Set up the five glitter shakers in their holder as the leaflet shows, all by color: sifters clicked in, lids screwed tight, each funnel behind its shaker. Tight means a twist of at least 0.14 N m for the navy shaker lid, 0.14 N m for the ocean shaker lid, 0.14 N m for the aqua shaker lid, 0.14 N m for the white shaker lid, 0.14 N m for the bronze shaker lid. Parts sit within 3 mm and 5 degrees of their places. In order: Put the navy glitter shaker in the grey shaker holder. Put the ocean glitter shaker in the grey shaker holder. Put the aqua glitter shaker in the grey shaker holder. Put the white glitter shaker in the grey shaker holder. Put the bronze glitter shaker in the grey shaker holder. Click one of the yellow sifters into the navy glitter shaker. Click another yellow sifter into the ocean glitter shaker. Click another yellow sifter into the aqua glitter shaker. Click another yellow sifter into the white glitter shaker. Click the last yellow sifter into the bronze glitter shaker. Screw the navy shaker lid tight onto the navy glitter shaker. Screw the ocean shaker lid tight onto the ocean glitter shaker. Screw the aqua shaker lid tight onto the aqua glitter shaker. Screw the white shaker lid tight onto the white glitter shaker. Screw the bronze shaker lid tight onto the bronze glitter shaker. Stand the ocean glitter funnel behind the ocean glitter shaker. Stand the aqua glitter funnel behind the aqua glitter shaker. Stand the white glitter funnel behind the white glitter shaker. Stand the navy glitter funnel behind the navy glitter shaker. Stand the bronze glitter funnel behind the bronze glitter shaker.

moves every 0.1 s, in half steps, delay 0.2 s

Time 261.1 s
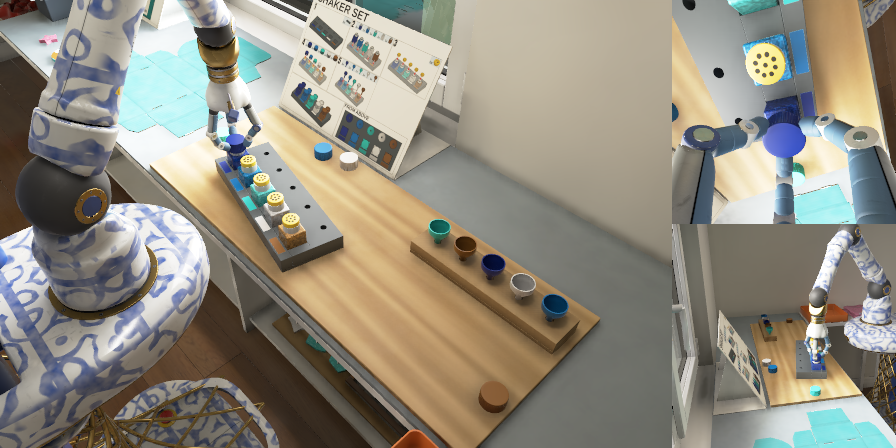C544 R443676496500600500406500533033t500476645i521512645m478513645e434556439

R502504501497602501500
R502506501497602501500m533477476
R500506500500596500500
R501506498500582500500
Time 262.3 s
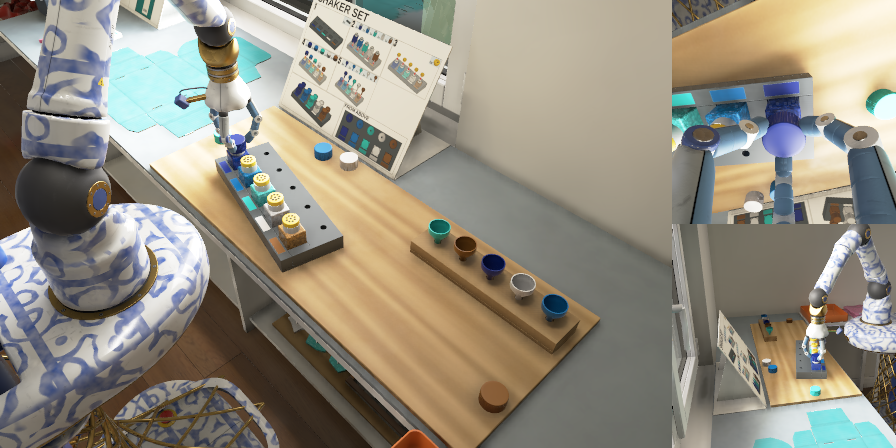C544 R443676496500600499513501599033t500476645i521512645m478512645e423556443

R498506499498594499500
R498506499500600500500
R499506497500602500500
R499506497499602502500
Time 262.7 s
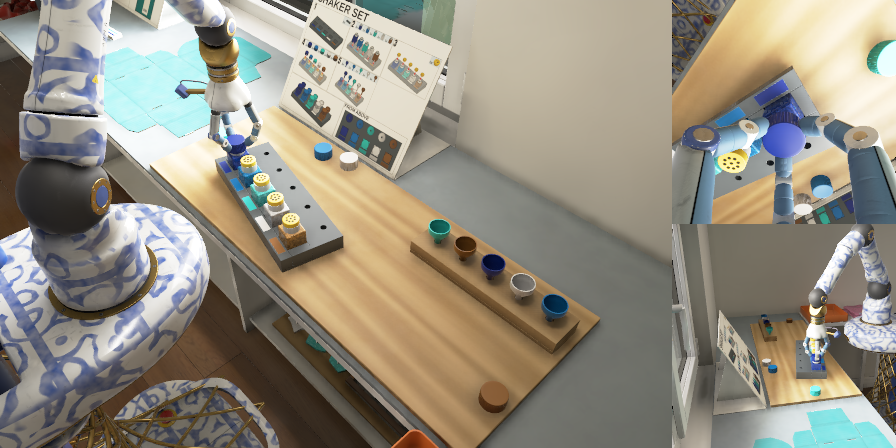C544 R442676496500600498562502578033t500476645i521512645m478512645e418556445

R498506499499602502500
R498506499500602500500
R498506499498602499500
R499506497498602499500
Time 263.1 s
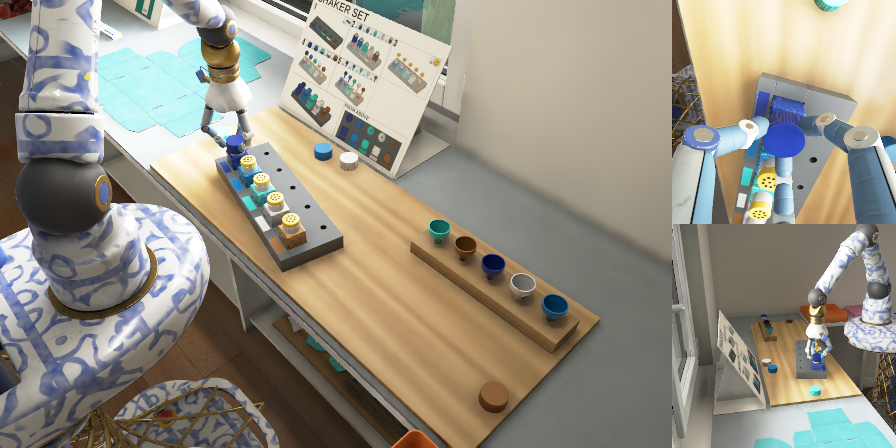C544 R442676496498600499599502515033t500476645i521512645m478512645e413557447

R498506499500602500500
R498506499500600500500e464514513
R499508497500600500500
R496506498498602499500
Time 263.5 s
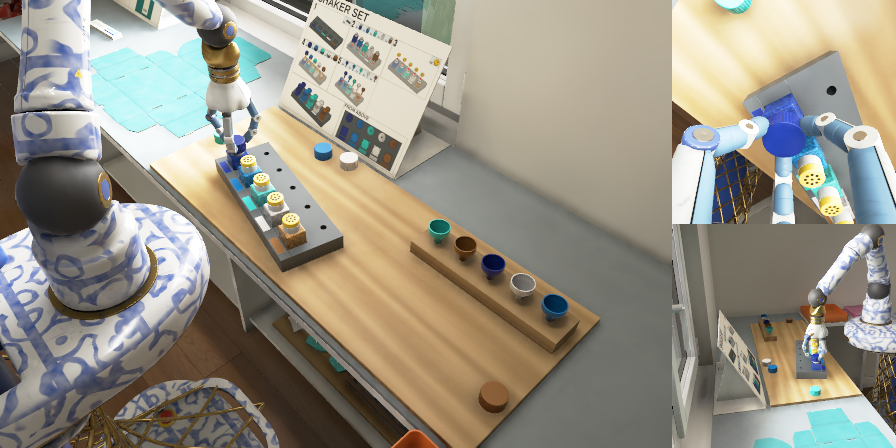C544 R442676496498600499582501443033t500476645i521512645m478512645e407558449

R496506498498602499500
R496508498498602499500
R496508498500602500500
R496508498500600500500
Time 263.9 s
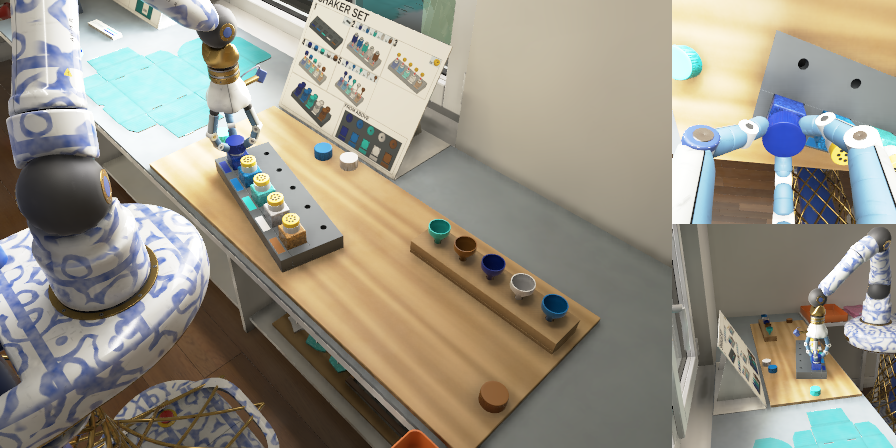C544 R442676496499600500522500402033t500476645i521512645m478512645e400561451

R496508498498598499500
R496508498497588501500
R496508498499572502500e468526515
R496508498500542500500i467481478m534480476e473522513
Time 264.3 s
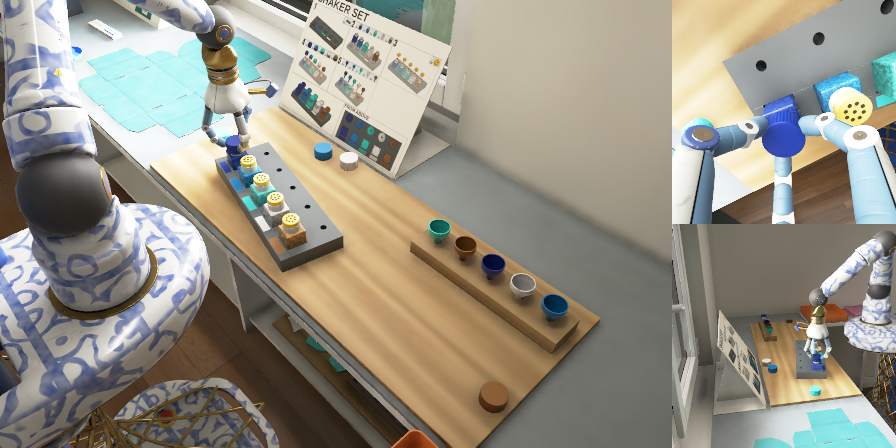C544 R442676496500600501450500413033t500475645i521512645m478512645e393565453

hold
hold
hold
R499504502497496501500t500516494i482490492m518488491
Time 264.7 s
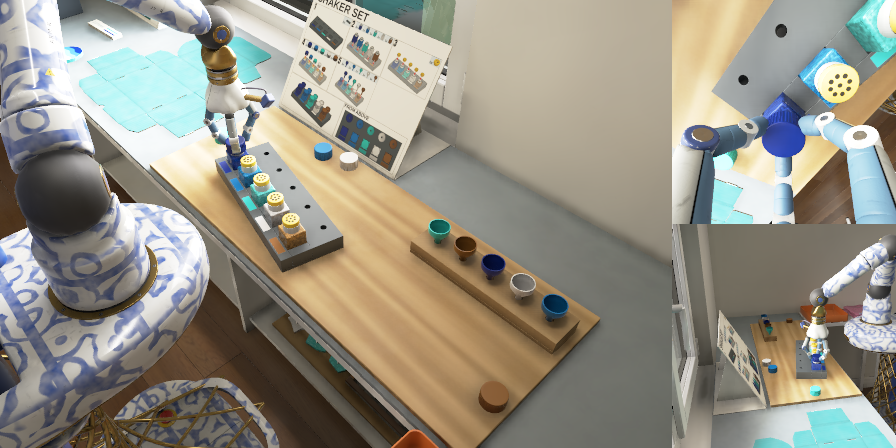C544 R442676496500600501424501435033t500475645i521511645m478512645e389568455

R501500503499494502500t500501500i499500500m500499500
R502498501t500499500i501500500m499500500
R502496501500494500500t500498500m499500500
R499492502500472500500t500498499i501500499
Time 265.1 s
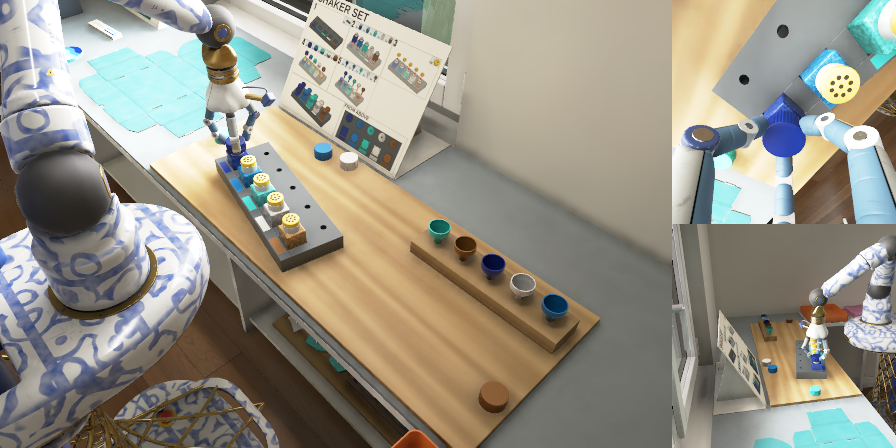C544 R442676497500600500426500433035t500475646i522513646m477513646e389568455

R499488502500444500500t500498500i502500500m499501500
R500488500500418500500t500498500i502501500m498501500
R500490500500400500500t500499500
R500494500502392501500t500499500i502501500
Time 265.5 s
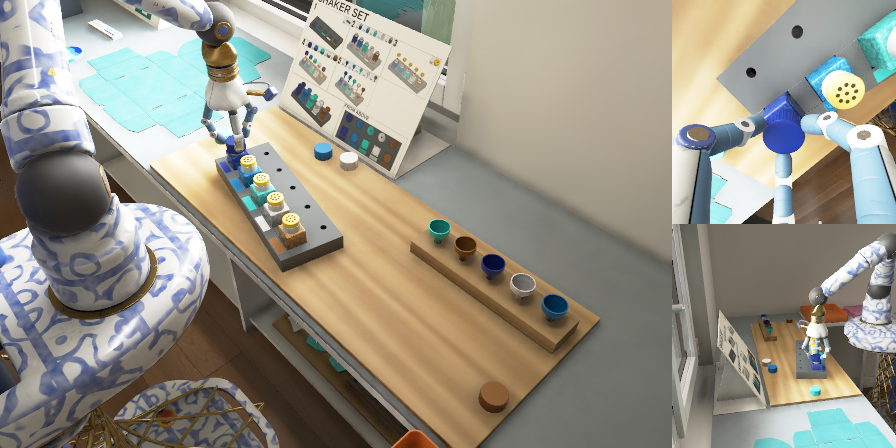C544 R443675497499600500442500419040t500472645i524513646m475514646e391566454

R500498500501390503500t500498500i502502500m499501500
R500500500499390502500t500498501i502502501m499501501
R500500500500390500500t500498501m498501501
R500498500502392501500e528488490
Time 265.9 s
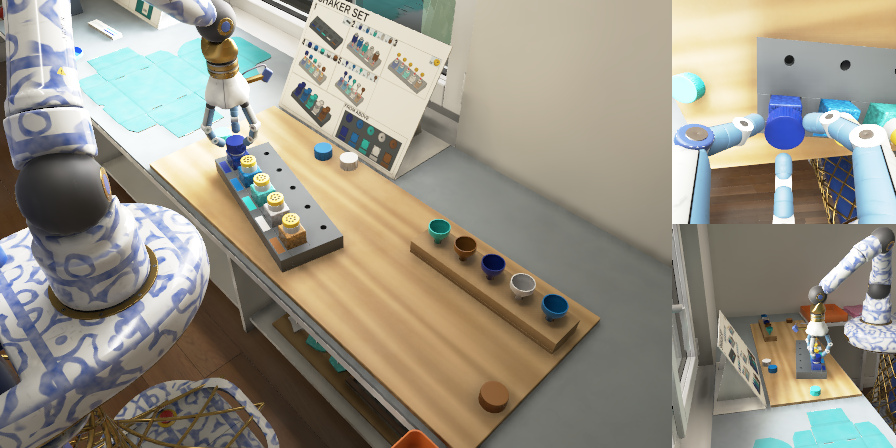C544 R442673497498600500516500401044t500470646i526514646m474515646e399561451

R501498498502392501500t500499500
R500500500502390501500
R500500500500390500500
R500500500500392500500
